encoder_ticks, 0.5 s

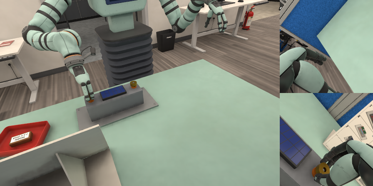R joints 23 52 -26 103 56 -76 57, 502 -313 953, 3 -1 -100, 100 1 3, 20, tips 13 23 104, 18 55 105, 3 56 105. L joints 17 17 18 128 74 -139 53, 413 329 1054, 0 0 -100, -100 0 0, 81, tips 13 10 103, 18 -89 104, 3 -90 105. Torso joints 359. Base. Camera 1010 -301 1293, -75 27 -60, 40 91 -9
2313,2643,1752,3218,2683,1185,2700,20,13,23,104,18,55,105,3,56,105,2242,2241,2256,3499,2892,461,2655,81,13,10,103,18,-89,104,3,-90,105,359,0,0,2048

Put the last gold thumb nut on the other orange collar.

2312,2639,1752,3221,2676,1177,2713,27,12,20,105,18,59,105,3,60,105,2241,2241,2256,3500,2893,461,2656,81,13,10,103,18,-89,104,3,-90,105,359,0,0,2048
